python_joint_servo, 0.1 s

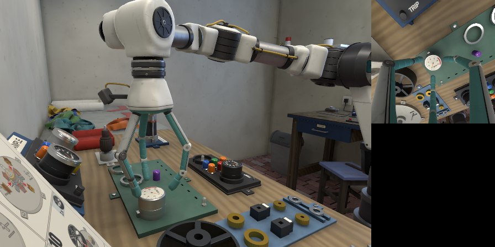R joints 107 13 -107 54 -72 86 0, 686 -18 923, -1 0 -100, -79 -61 1, 63, tips 0 -38 199, 33 19 199, -33 19 199. Torso joints 278. Camera 746 387 1126, -30 -93 -20, -95 30 1
arm.servo_j([1.875, 0.236, -1.867, 0.939, -1.264, 1.499, 0.000])
arm.gripper.move(0.063)
arm.move_thumb(0.000, -0.038, 0.199)
arm.move_index(0.033, 0.019, 0.199)
arm.move_middle(-0.033, 0.019, 0.199)
torso.move(0.278)

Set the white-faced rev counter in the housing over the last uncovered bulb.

arm.servo_j([1.872, 0.240, -1.867, 0.949, -1.269, 1.489, -0.003])
arm.gripper.move(0.064)
arm.move_thumb(0.000, -0.037, 0.199)
